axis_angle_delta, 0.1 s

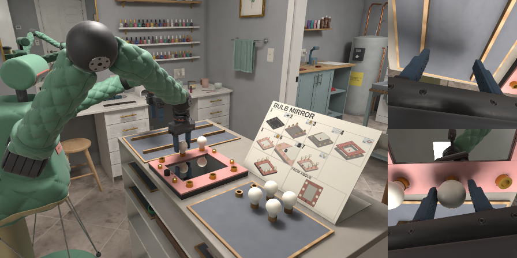R 653 -237 66, 0 0 -100, -93 -37 0, 53. L 610 8 133, 0 0 -100, 18 -98 0, 78. Base. Camera 308 -1269 552, 34 87 -35, 93 -37 -2

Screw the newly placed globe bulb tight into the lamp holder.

right position: 0.0 0.1 0.1; rotation: 0.00 0.00 1.00 17.3
left position: 0.0 0.1 0.0
base: 0.0 0.0 0.0
